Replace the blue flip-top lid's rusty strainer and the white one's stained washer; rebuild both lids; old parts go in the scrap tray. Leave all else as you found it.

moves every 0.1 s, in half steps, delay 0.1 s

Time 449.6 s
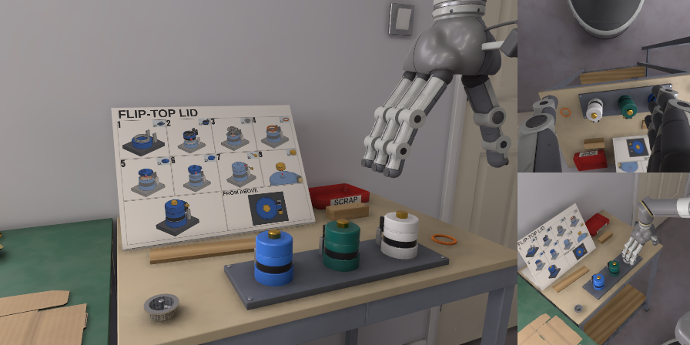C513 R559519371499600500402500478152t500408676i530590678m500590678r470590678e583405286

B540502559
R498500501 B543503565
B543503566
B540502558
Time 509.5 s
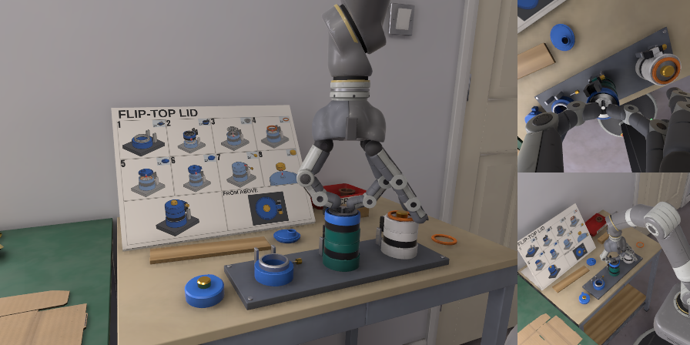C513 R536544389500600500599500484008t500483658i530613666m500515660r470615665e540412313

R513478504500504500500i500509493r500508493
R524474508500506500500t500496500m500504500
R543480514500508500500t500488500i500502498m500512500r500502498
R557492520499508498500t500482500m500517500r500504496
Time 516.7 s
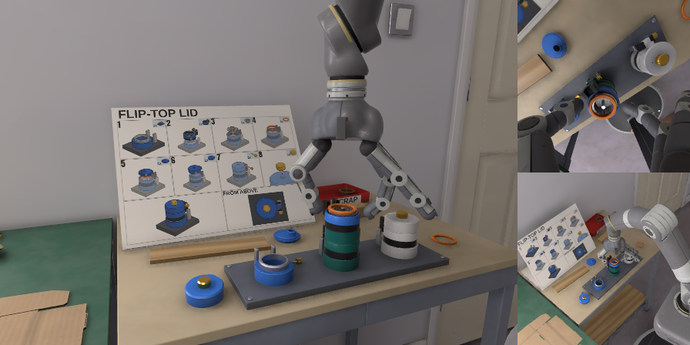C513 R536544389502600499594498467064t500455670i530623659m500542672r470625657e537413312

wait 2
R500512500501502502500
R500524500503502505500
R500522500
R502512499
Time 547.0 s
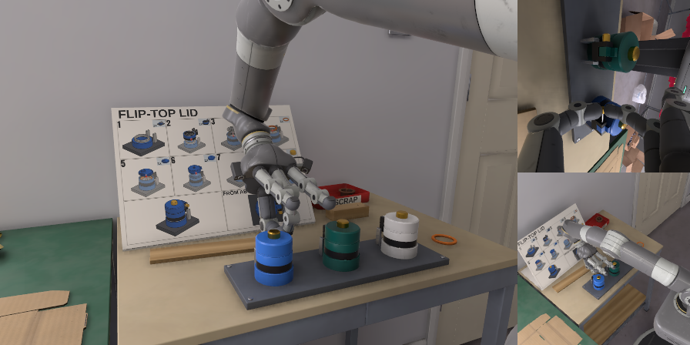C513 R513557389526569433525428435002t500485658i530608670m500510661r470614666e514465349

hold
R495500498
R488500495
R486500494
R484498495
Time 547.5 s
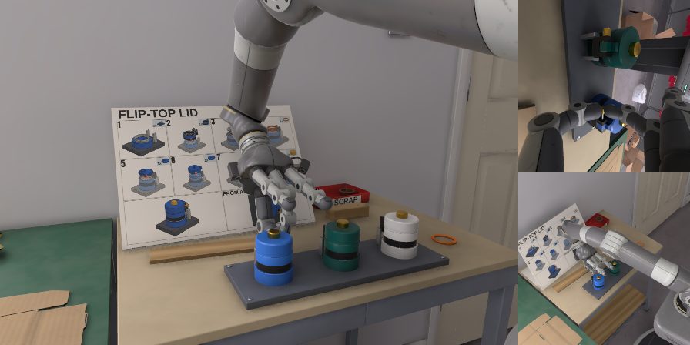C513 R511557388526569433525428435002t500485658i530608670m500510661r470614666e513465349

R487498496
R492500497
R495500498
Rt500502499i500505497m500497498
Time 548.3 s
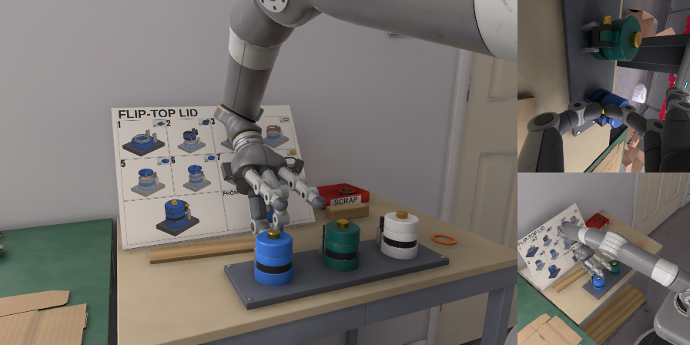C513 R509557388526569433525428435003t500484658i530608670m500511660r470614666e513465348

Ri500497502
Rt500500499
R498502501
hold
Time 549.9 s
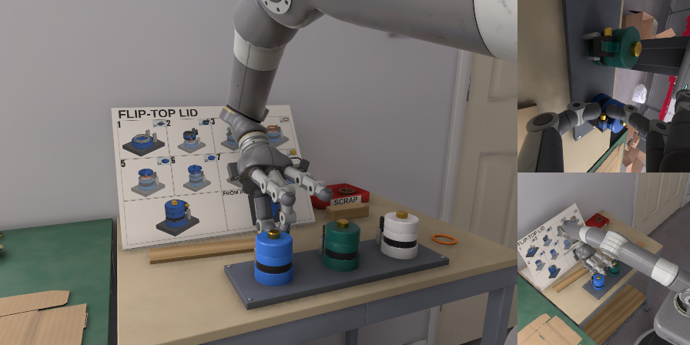C513 R511557389526569433525428435007t500484658i530622659m500514660r470621661e514465349

R515484521r500505496
R538478539
R561476550i500501499
R580480552
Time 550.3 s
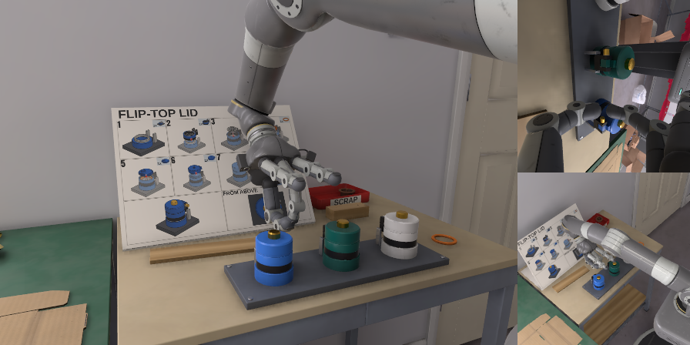C513 R519553397526570433525428435007t500484658i530624657m500514660r470623658e519466354

R590486549
R595492546
R598496540
R600502535
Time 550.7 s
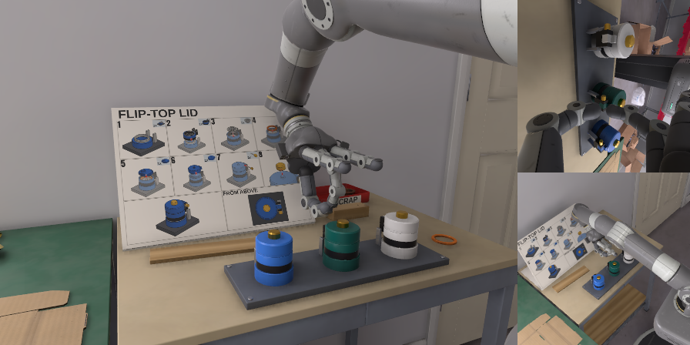C513 R540550407525569433525428435007t500484658i530623658m500514660r470624658e530468362

R600506530
R596510526
R587514517
R564516506
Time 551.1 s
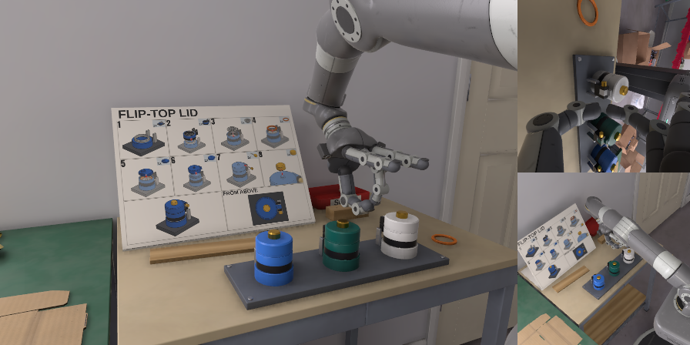C513 R561553413525569433525428435007t500484658i530623658m500514660r470624658e540470367

R537514497
R514508497
hold
R500500500
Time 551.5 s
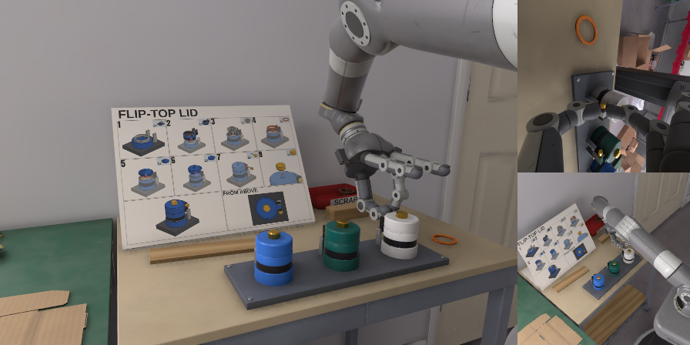C513 R566555413525569433525428435007t500484658i530623658m500514660r470624658e541471367

hold
R499500498
R503506492
R506512486e500488496
R504512487
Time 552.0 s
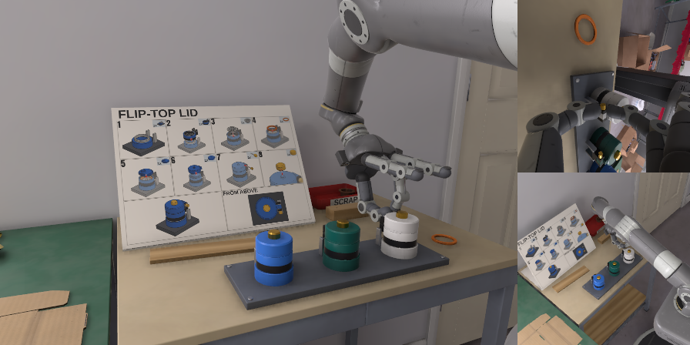C513 R567556411526569433525428435007t500484658i530623658m500514660r470624658e541469367

R503508492
hold
hold
Rt500505500m500497501r500501499
Rm500496501
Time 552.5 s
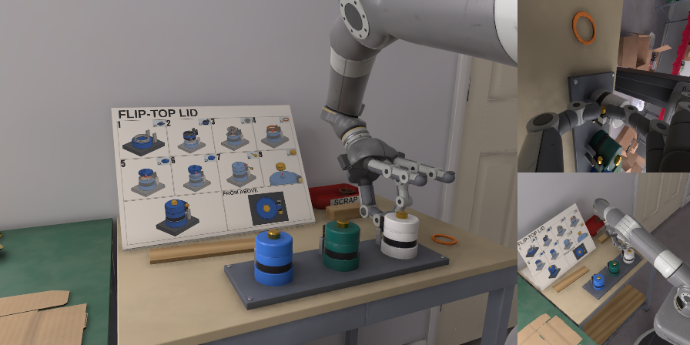C513 R567557410526569433525428435005t500484658i530623658m500513659r470624658e541469367

Rt500505500m500496501
Rt500500499m500499500
Rt500503497i500499500m500495496r500500499
Ri500497503m500494496r500497502
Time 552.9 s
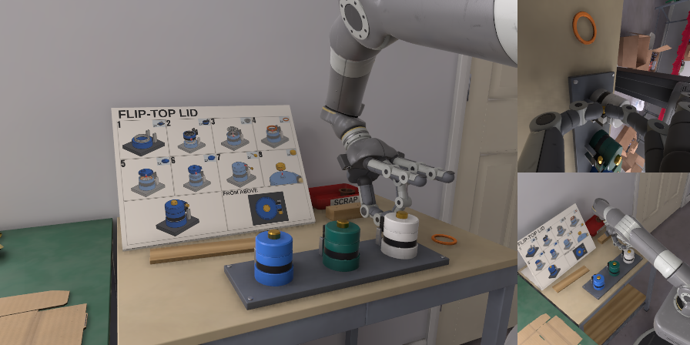C513 R567557410526569433525428435002t500486659i530622659m500511660r470622659e541469367

Rt500505497i500496504m500493496r500496503
R502500499i500497502m500492496r500498502
R504500500t500506497i500496503r500499500
R508500503i500497502m500491495
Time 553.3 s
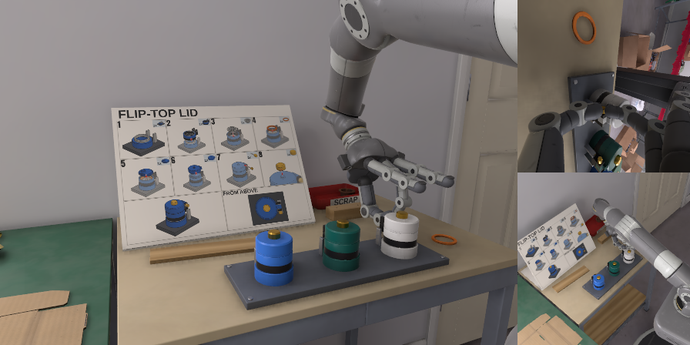C513 R567557410526569433525428435002t500486658i530614666m500511660r470614666e541469367

R510500502t500505497m500493496r500500499
R505500502t500502499i500503498m500497499r500503498
R501498502t500499500m500501500
R494496501t500497500m500502500
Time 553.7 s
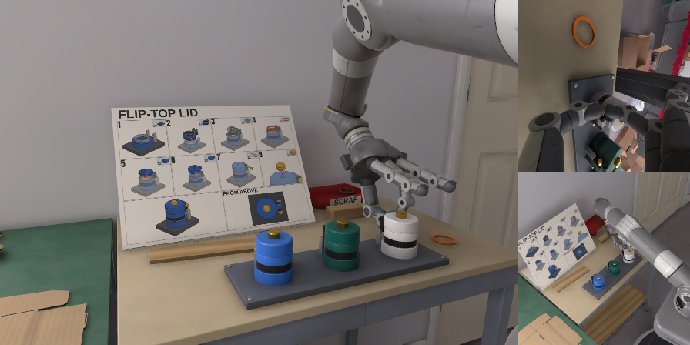C513 R569557410526569433525428435002t500486658i530613667m500512660r470612667e542469367

R490496498
R492500497t500498500i500503498r500503498
R498502496i500506495m500501500r500506495
R501502497i500507495r500507494
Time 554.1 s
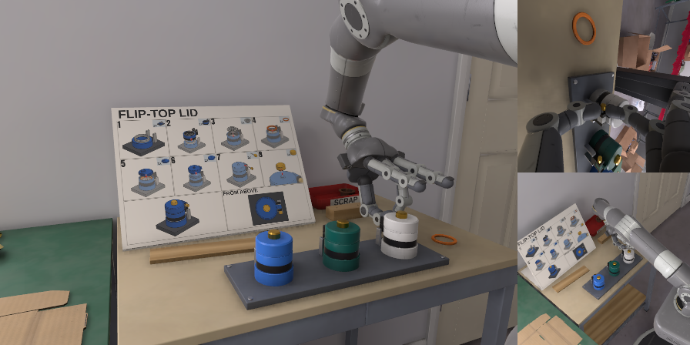C513 R567557410526569433525428435006t500484658i530616665m500513660r470615665e541469367

Rr500506495
Rt500505500i500507494m500496501r500508493
hold
Rt500505499m500495500
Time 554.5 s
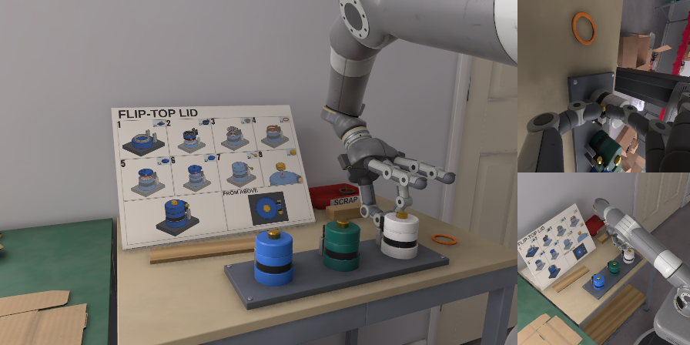C513 R567557410526569433525428435002t500486659i530624657m500511661r470621660e541469367

Rt500501498m500498498
R501502497t500504496i500497503m500493495r500500499
Rt500507495i500493506m500488493r500496503
Rt500509495i500491508m500487493r500493506
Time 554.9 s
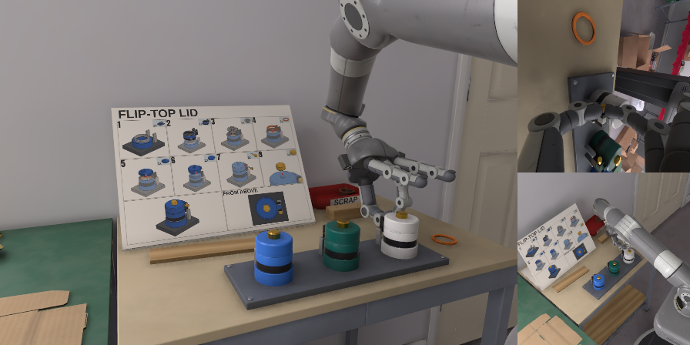C513 R567557410526569433525428435002t500485658i530622659m500511660r470618663e541469367

R502500499i500492506r500494505
R503500501i500492506r500495503
R505500502i500492506r500495503
R505500502t500506496i500492505m500491495r500497502
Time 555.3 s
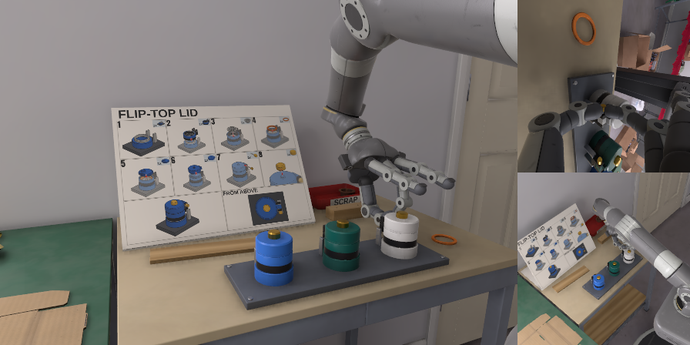C513 R568557410526569433525428435002t500486658i530612667m500511660r470607671e541469367

Rt500504497i500492505m500494497
Ri500495503r500503498
Ri500494503
hold
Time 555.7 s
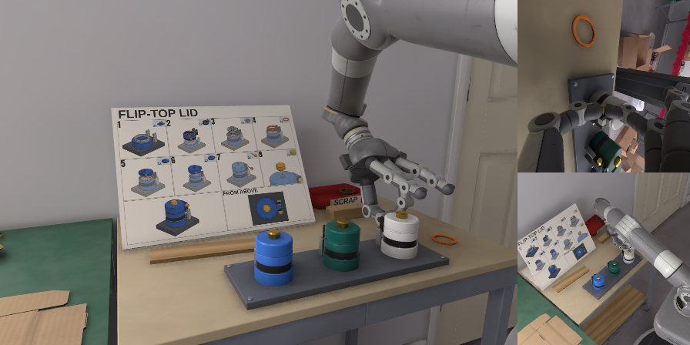C513 R568557410526569433525428435002t500486658i530604672m500511660r470605672e541469367

hold
R504500500i500495502
R508500503
R513500504i500495502
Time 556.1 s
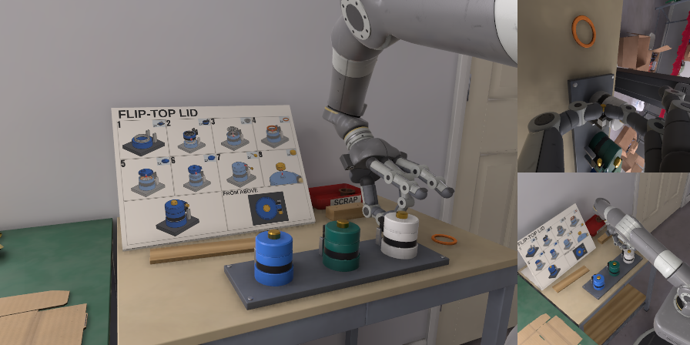C513 R569557410526569433525428435002t500486658i530598675m500511660r470604673e542469367

R516500505
R514500506
R513500504503500501500
R518496504511500504500
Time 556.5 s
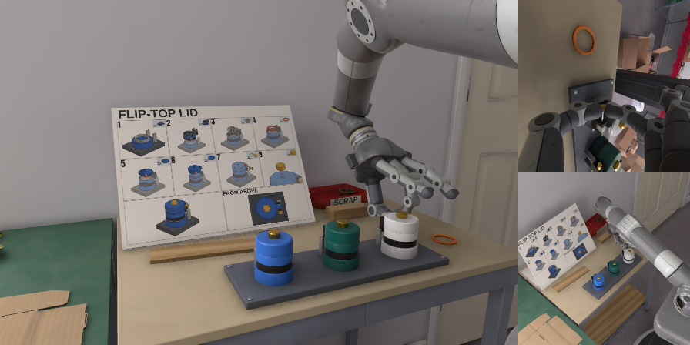C513 R572557412525570433525429435002t500486658i530595676m500511660r470604673e544469368

R520494504520500508500
R518494500528500511500m500493496
R512498496530500512500t500505497m500492496
R505500493533500512500t500506497m500491495
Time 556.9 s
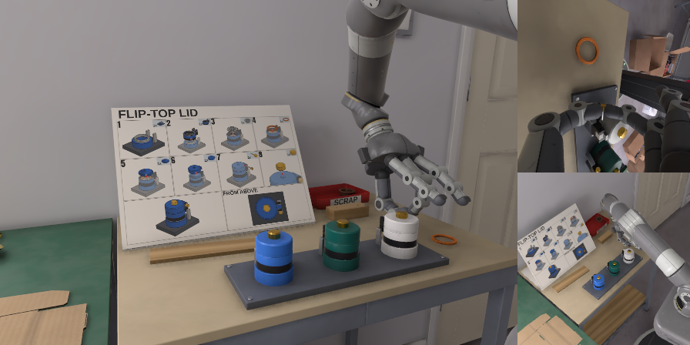C513 R576557412520583447530444423002t500486658i530595676m500511660r470604673e543456362

R503504492533500512500t500507496m500489494
R503506492532500511500t500505497i500499501m500493496
R503512492532500511500t500504498i500499500m500494497
R500520491533500512500
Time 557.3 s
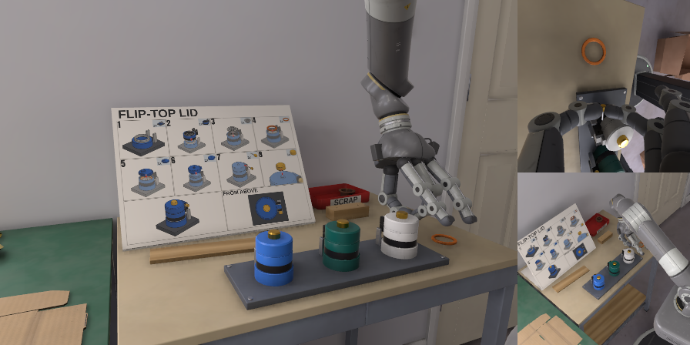C513 R576559411511594469533467412002t500486658i530594677m500511660r470604673e543441353

R500528491533500512500
R499532494527500509500t500505497i500501500m500493496
R501532497519500506500t500504498m500494497
R502524499511500504500
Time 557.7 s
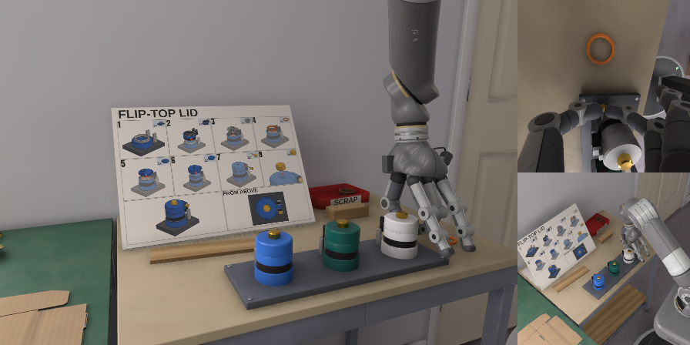C513 R576566410504599488535488407002t500486658i530595676m500511660r470604673e545434348

R502514499t500503498m500495497r500503498
R497508499t500501499m500498499r500501499
R498506501t500499500m500501500r500501500
R500502500t500498500m500502500
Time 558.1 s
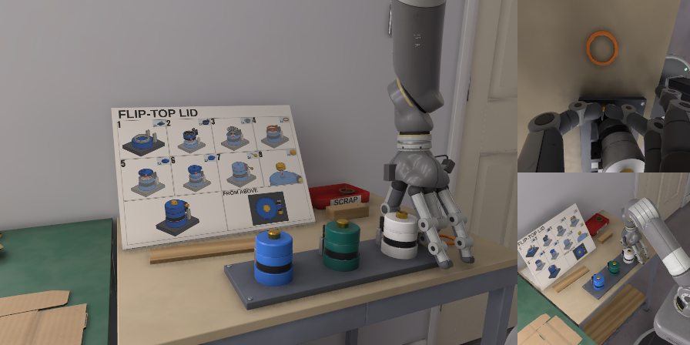C513 R576568410503599490535490407002t500486658i530595676m500511660r470603674e545434348

Rt500496500m500504500r500502499
Rt500495500m500505500
Rt500497500i500507496r500505497
R500498500t500498500
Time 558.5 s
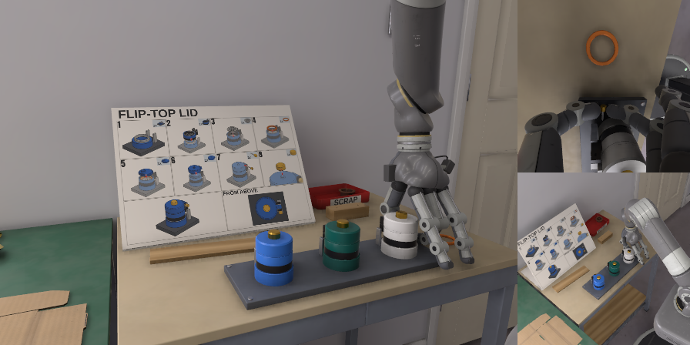C513 R576568410503599490535490407011t500482658i530596676m500516660r470606672e545434348

R500488500i500506497
R500472500500498500500t500496500i500510495m500504500r500506495
R498448496502490499500i500514492r500511492
R495430494503480501500t500497500i500515490e515454459
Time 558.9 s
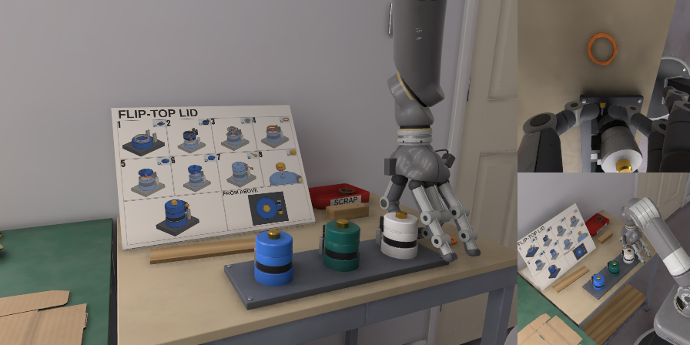C513 R576562409504600491538490408016t500479658i530608669m500519660r470611668e545430344

R490426489504472503500i500514490
R487436487503468501500i500510492
R482450482503468501500i500507494r500505496
R480458483502466504500r500505496
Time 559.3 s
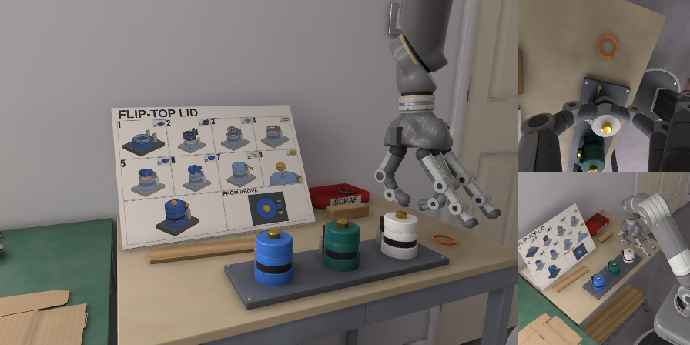C513 R573548407504600495558493419019t500478658i530621660m500520660r470618663e549420333

R482468482502466504500i500505496r500505496
R482476482502468504500r500505496
R481484480502466504500i500503497
R484490481502466504500
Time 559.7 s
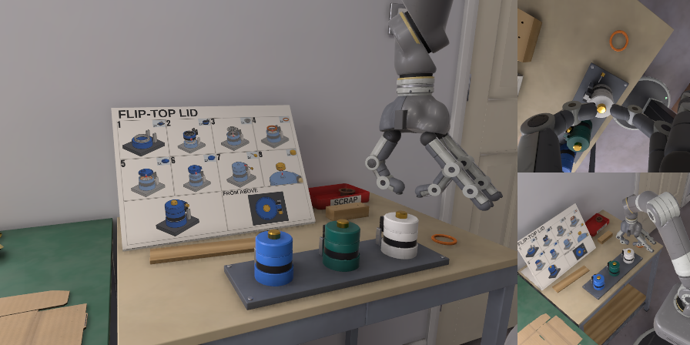C513 R569542403503600498578497437019t500478658i530625657m500520660r470623658e552414326

R485504483502468504500r500502498
R487514487502470504500
R489520492502476504500
R496520496501484502500
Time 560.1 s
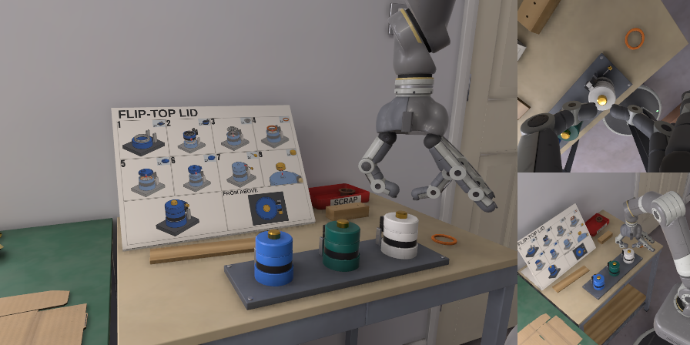C513 R566544400500600500590500456019t500478658i530625657m500520660r470623659e555413324

R499512498
hold
R500500500
hold
R500502500
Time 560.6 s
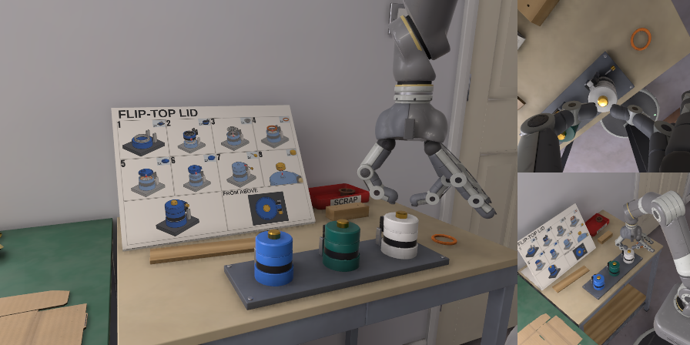C513 R566546399500600500591500459019t500478658i530625657m500520660r470623659e555413325

R499512498
R499524498500502500500
R498522501
R500514500
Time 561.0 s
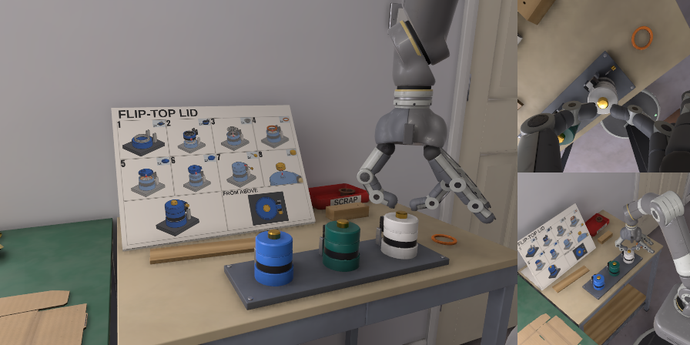C513 R566549399500600500591500458019t500478658i530625657m500520660r470623659e554414327

hold
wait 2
Rt500505500m500495500r500502498
hold
Rt500505500m500495500
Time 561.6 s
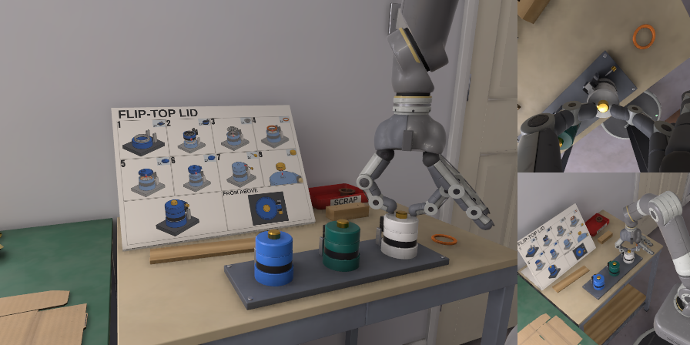C513 R566550399500600500591500458015t500479658i530625657m500518660r470622659e554415327

Rt500504500m500495500
Rt500500499i500499501m500497498
Rt500503497i500494505m500492495r500499500
Rt500506495i500493506m500487492r500496504
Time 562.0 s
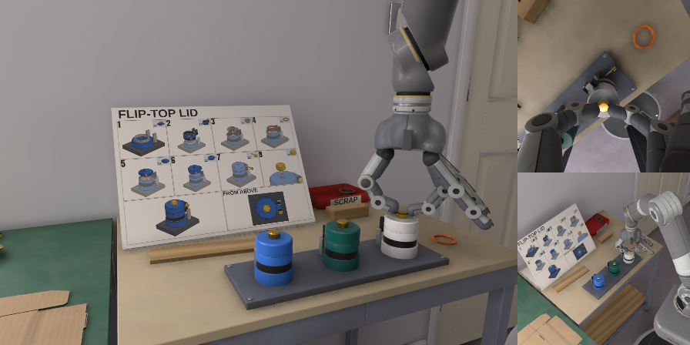C513 R566550399500600500591500458011t500481658i530624657m500516661r470622660e554415327

Rt500508495i500492506m500487492r500493506
R500496500i500492506m500486493r500493505
R500492500i500492506r500493505
R500484500i500492505r500493505
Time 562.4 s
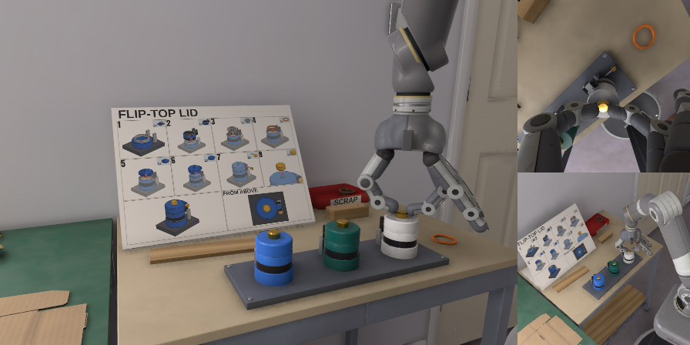C513 R566550399500600500591500458011t500481658i530614665m500516660r470613667e554414327

R500478500i500492505m500486492r500493505
R500476500i500492505
R500478500i500492505r500499501
R500484500i500492505r500501499
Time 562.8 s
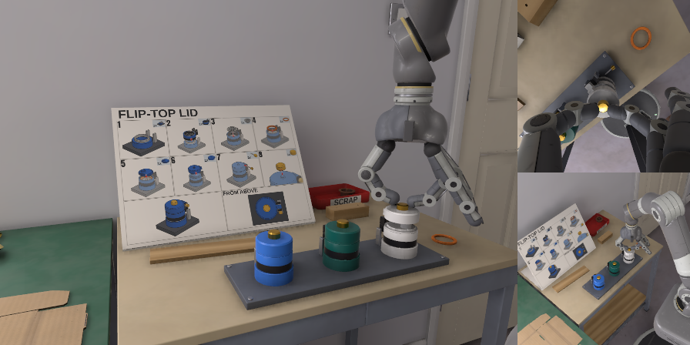C513 R566545399500600500591500458011t500481658i530605671m500516661r470606671e555412324

Ri500493504
hold
hold
hold
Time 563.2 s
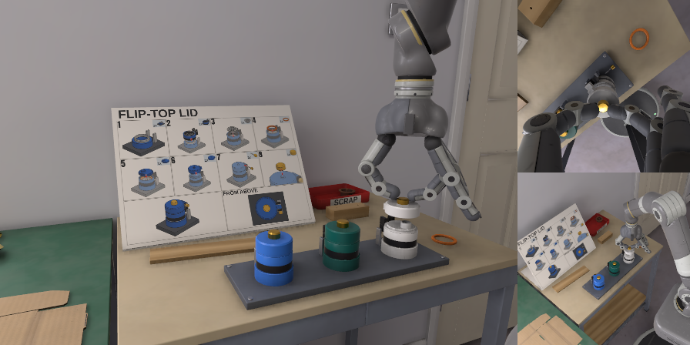C513 R566544399500600500591500458011t500481658i530597676m500516661r470603673e555412324

R497492513501496502500
R496486527504490503500
R492492555505484502500
R485506581506478504500
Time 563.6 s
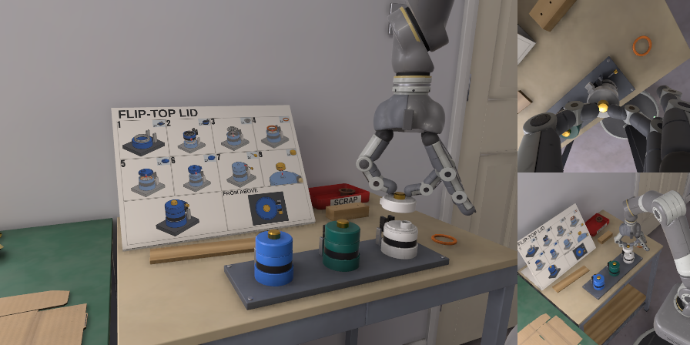C513 R565542406499600502593502464011t500481658i530597676m500516661r470603673e555414326

R482526594506476504500
R485544590508478503500
R490564570508482503500
R493576544506486504500
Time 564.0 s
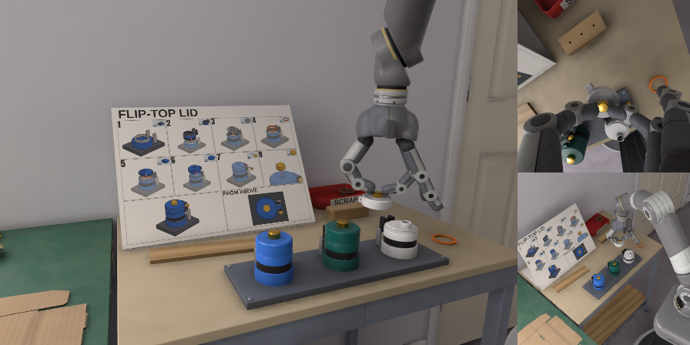C513 R561551425496600506598505481011t500481658i530597676m500516661r470603673e554424341

R496572520504492503500
R500558504
R500536500503500501500
R502518499t500507496m500489494r500504498
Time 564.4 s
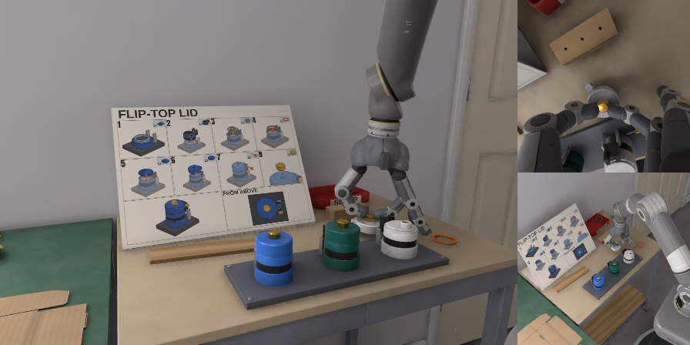C513 R561564427495600507599506484011t500481658i530597676m500516661r470603673e554431348

R501508497t500502499m500496498r500501499
R499504498t500499500m500501500r500499500
Rt500497500m500502500r500499501
Rt500496500m500504500r500496502
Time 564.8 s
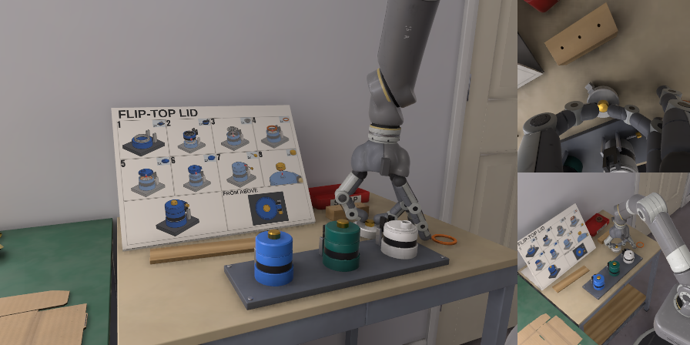C513 R561565427495600507599506484013t500480658i530597676m500516660r470603673e554431348

Rt500497500i500509495m500504500r500505497
Rt500499500i500516491r500514490
R500498500i500516490r500519487
R501486497500502500500i500513491r500515488
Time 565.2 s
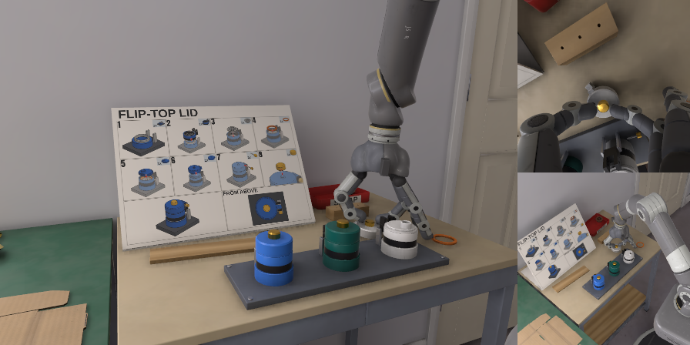C513 R561565427495600507599506484019t500478658i530611668m500520661r470614666e554431348

R502472490499504498500t500501500i500510492m500499500r500510492
R505452470497508499500i500510491e503464465
R510438448496514497500i500508494r500503497e504450446
R514442426494518496500r500501499
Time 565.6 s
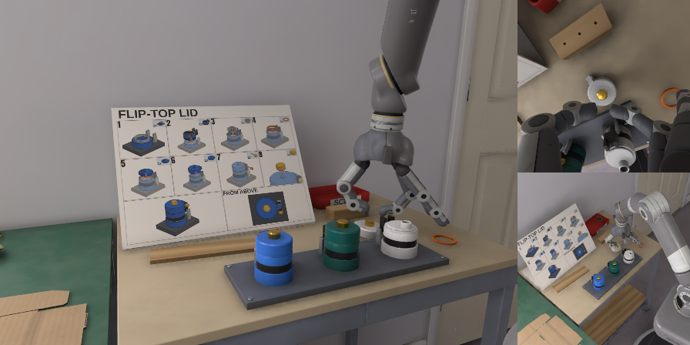C513 R562555421496600507597505478017t500478658i530622659m500519660r470624658e555424341

R516454411492518497500r500501499
R517470409492518497500r500504496
R517482413494518496500r500504497
R513498437494516496500
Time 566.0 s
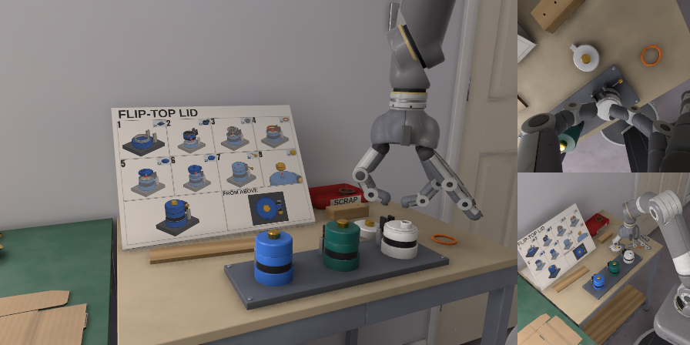C513 R566548402499600503593502464017t500478658i530624657m500519660r470623659e555413326

R507510465495512498500r500502498
R504510485495506498500
hold
hold
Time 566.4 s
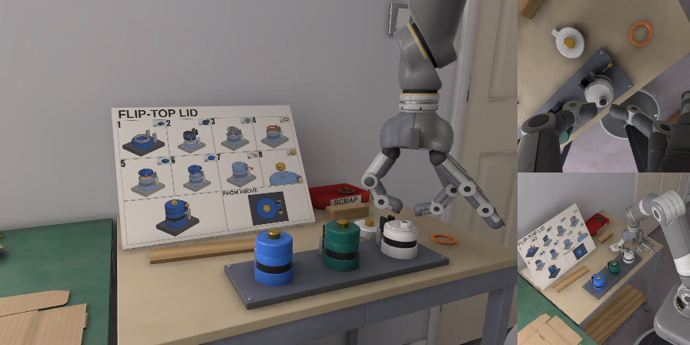C513 R567549397500600500591500459017t500478658i530624657m500519660r470625656e555413325

hold
R500514500
R500526500
R500524500
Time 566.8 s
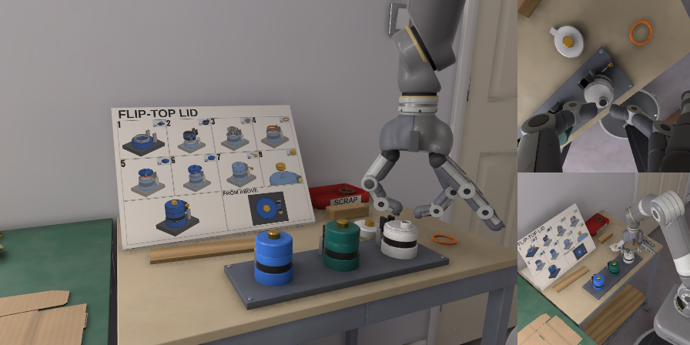C513 R567552397500600500591500459017t500478658i530624657m500519660r470625656e554414327

R500514500
R500504500
hold
Rt500504500m500495500
Rt500505500
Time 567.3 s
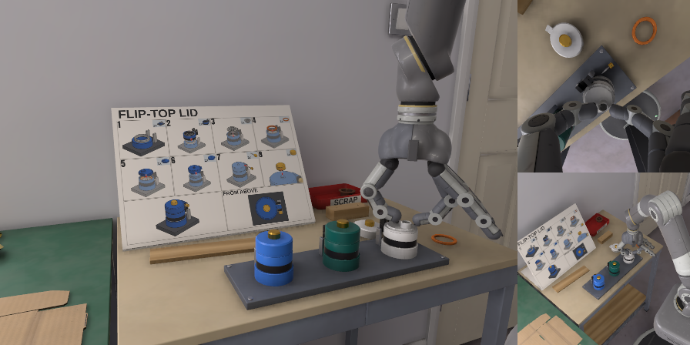C513 R567554397500600500591500459017t500478658i530624657m500519660r470625656e554415328

Rt500505500m500494500
Rt500504500m500494500
Rt500502498m500494497r500499501
Rt500509494i500495505m500482489r500494505
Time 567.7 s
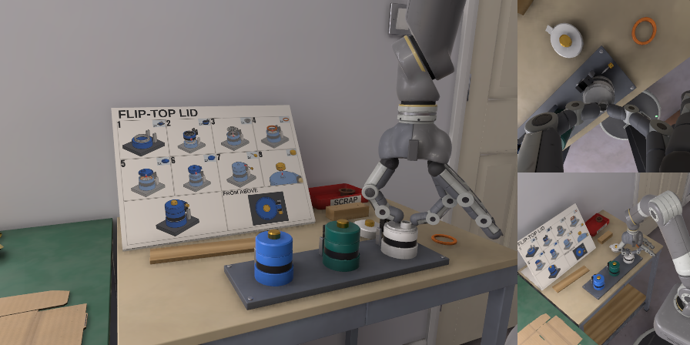C513 R567554397500600500591500459009t500482659i530624657m500515662r470625656e554415328

Rt500516488i500493506m500473479r500493506
Rt500519487i500493506m500469477r500493506
Rt500521487i500492506m500468476r500492506
R500500500i500492506r500492506
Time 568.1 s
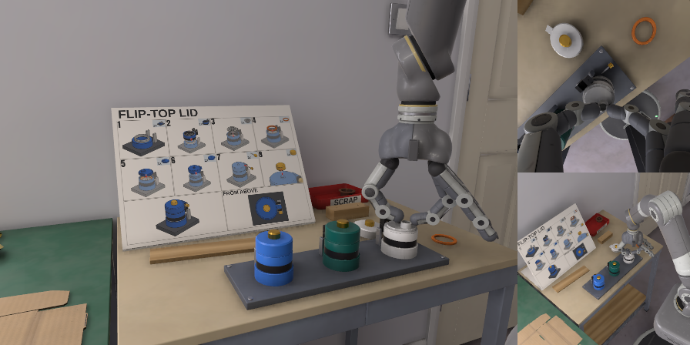C513 R567554397500600500591500459009t500482658i530618663m500515661r470618663e554415328

R500498500i500492506r500492506
R500496500i500492505r500492505
R500494500i500492505m500467475r500492505
R500492500t500520486r500493504
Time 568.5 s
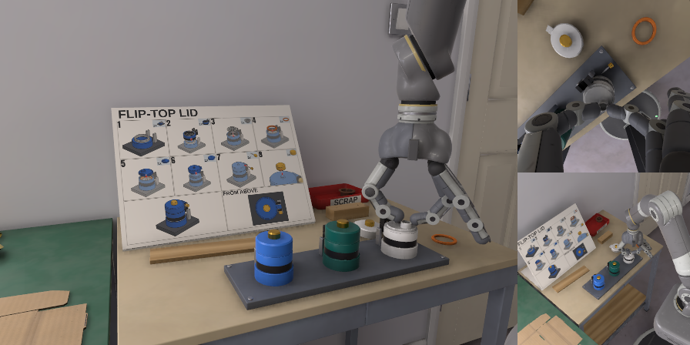C513 R567554397500600500591500459009t500483659i530608670m500515662r470608670e554415328

R500492500i500494503r500493504
R500496500
R500496500i500496502r500495502
R500496500i500495502
